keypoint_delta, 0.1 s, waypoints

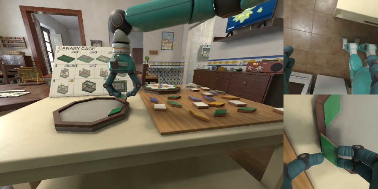R -68 112 360, -1 100 0, -100 -1 6, 20, tips 0 -20 130, 12 18 131, -12 18 131. L -401 -113 -21, 0 100 0, 95 0 32, 126, tips 0 75 145, 12 -74 147, -12 -74 147. Base. Head -19 16. Camera 156, 0 27 96, 100 0 0

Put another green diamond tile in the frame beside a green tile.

R494506502481500497511500495t500505497i500497499m500496498 L501500500499501501499500501 B500500500 E501500
